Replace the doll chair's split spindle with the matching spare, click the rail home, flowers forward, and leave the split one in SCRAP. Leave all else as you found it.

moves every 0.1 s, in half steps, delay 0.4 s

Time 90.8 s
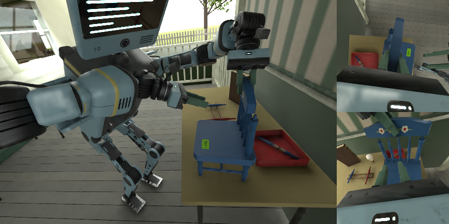C530 R525560366590542506506500400028e428525304 L555551358485582444403499524021e544541456

hold
hold
hold
hold
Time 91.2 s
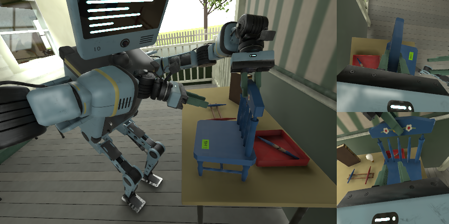C530 R525560366590542506506500400028e428525304 L557553355487580442402500522021e544541454

R504504498500500500503
R514510496500502500500
R527518494500504500500
R536526492500506500500
R543532490500506500500
R547534488500506500500
R549536490500506500500
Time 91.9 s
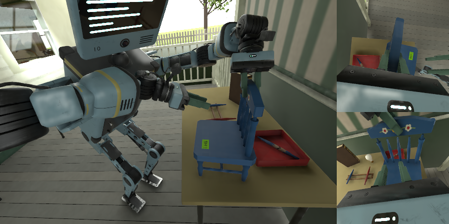C530 R527561365591542505505500400031e429526304 L557553355487580442402500522021e544542454

R549536490500506500500
R550534488500508500500
R549532490498508499500
R543524493
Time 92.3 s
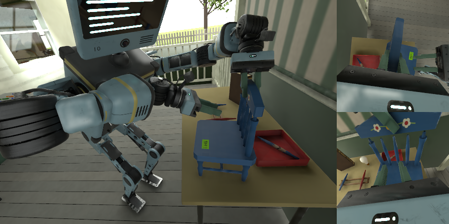C530 R537568363590543501501500400031e436530306 L557553355487580442402500522021e544542454

R539516495501502498500
R535508493501502498500
R534504498
R530500499
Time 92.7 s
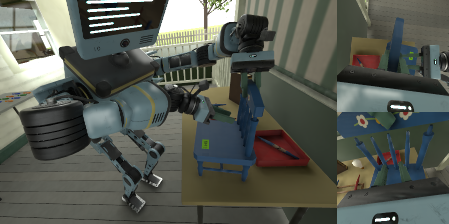C530 R548576360590543496496499400031e444536309 L557553355487580442402500522021e544542454

R524500500
R518500497
R511500499
hold
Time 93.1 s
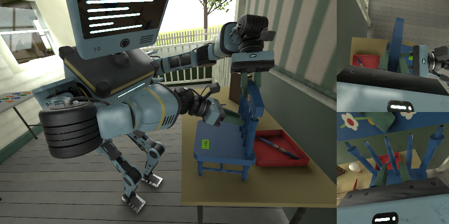C530 R555577359591542495495500400031e449538312 L557553355487580442402500522021e544542454

hold
hold
R503500497
R504500495
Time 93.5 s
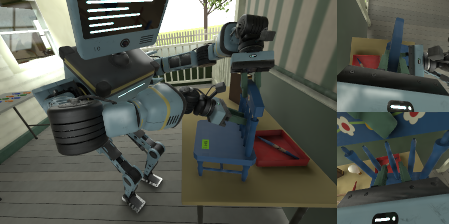C530 R559577359591542495495500400031e451539314 L557553355487580442402500522021e544542454

R505500497
R504500498
R501500498
hold
hold
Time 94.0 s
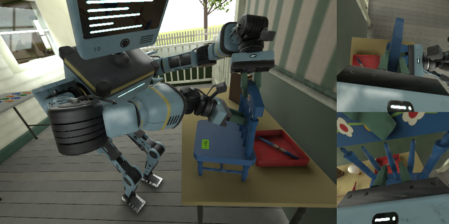C530 R559577359591542495495500400031e451539314 L557553355487580442402500522021e544542454

hold
R500498500500500500476
hold
hold
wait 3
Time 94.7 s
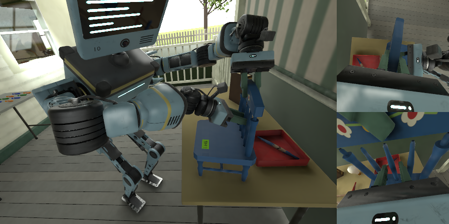C530 R560577358591542495495500400030e451539314 L557553355487580442402500522021e544542454

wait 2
R500502500
R500504500499500502500
R501508498
R501514498500500503500
R501516498502500504500
R503520500
hold
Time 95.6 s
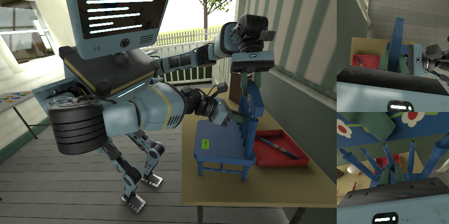C530 R560577358591542495495500400013e451539314 L557553356487580442402500522021e544542454

R500516500
R500512500499500502500
R500508500500500500500
hold
R501506498
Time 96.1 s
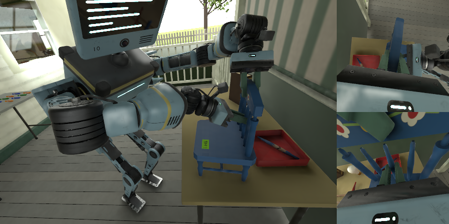C530 R560577358590542495495500400013e451539315 L557553356487580442402500522021e544542454

hold
hold
R502510501
R503512500500500503500
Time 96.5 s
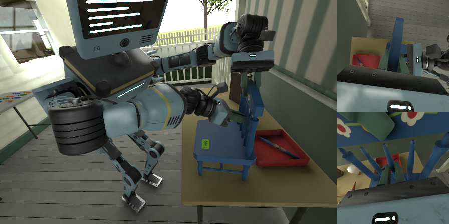C530 R560577358591542495495500400013e451539314 L557553356487580442402500522021e544542454

R503520500499500504500
R503526500500500506500
R503532500501500508500
R503538500
R501536498
R501534498
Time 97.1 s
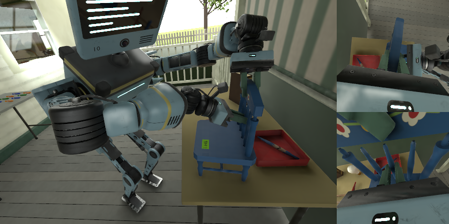C530 R560577358590542495495500400013e451539315 L557553356487580442402500522021e544542454

R501526498502502504500
R501518498500502503500
R501512498502500501500
R501508498500500500500
R500506500
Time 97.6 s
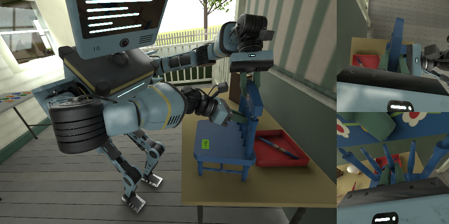C530 R560577358590543495495500400013e452539315 L557553356487580442402500522021e544542454

hold
hold
R501506498500500500516
hold
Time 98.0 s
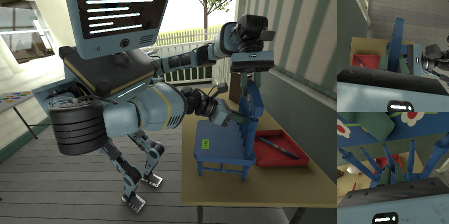C530 R560577358591542495495500400013e451539314 L557553356487580442402500522021e544542454

hold
hold
hold
hold
R496502502
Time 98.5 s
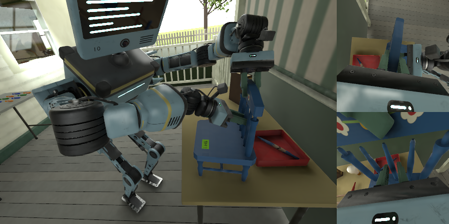C530 R560578358591542495494500400029e451540314 L557553355487580442402500522021e544542454

R490502502
R482502500e491490495
R470502501e485490490
R463508502500496503500e479500482
R460518503500490506500e474504478
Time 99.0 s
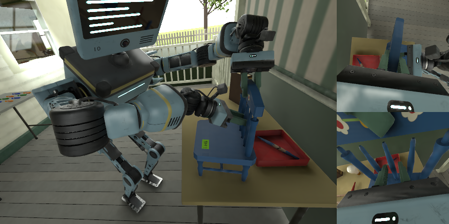C530 R559578358591542495495500400029e451540314 L557553355487580442402500522021e544542454

R469522502499484510500 L500502500
R479530503498478514500 L500504503
R486538504497474516500 L500512503
R489540504498472514500 L502516501
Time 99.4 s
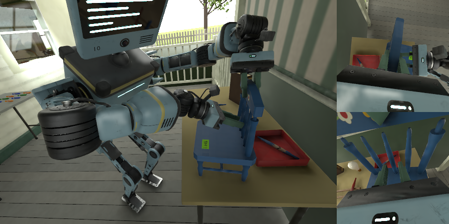C530 R553580359590543497496500400029e448539312 L557553356487580442402500522021e544542454

R490538502499474513500 L502518501
R493534502501480511500 L500518500
R496530502499488507500 L500520500
R499526502 L500518500500500500500
